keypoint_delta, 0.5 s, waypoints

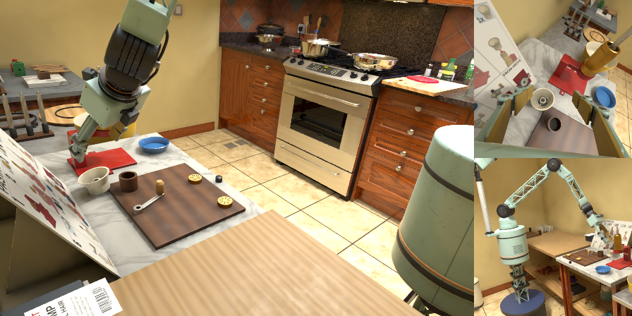R -348 367 783, -46 78 43, 50 -17 85, 108. Base. Camera 1299, 3 44 90, 100 -7 0

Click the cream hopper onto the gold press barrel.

R497537480505505498498500501 B500500500
